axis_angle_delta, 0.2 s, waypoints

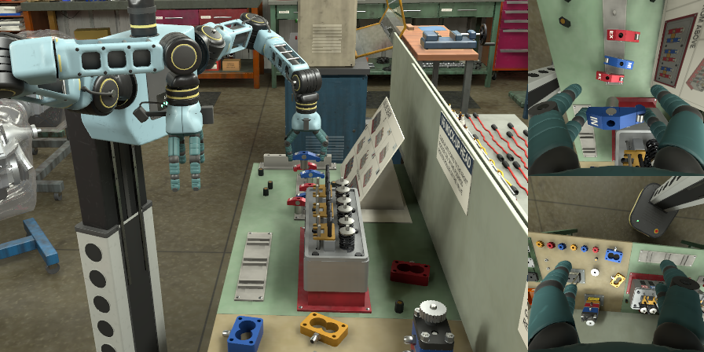R 330 -290 399, 0 0 -100, -44 90 0, 112, tips 19 -66 131, 19 66 131, -19 66 131, -19 -66 131. L 326 356 193, 0 0 -100, 94 34 0, 90, tips 19 53 131, 19 -53 131, -19 -45 131, -19 44 131. Base. Camera 896 -1171 831, -39 83 -40, 91 41 -2

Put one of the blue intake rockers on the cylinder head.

right position: 0.0 0.0 0.0; thumb: 0.0 0.0 0.0; index: 0.0 0.0 0.0; middle: 0.0 0.0 0.0; ring: 0.0 0.0 0.0
left position: 3.7 -6.9 4.5; rotation: -0.99 -0.01 -0.16 0.4; gripper: 9.0; thumb: 0.0 0.0 0.1; index: 0.0 0.0 0.0; middle: 0.0 1.9 -0.1; ring: 0.0 -1.6 -0.1
base: 0.0 0.0 0.0
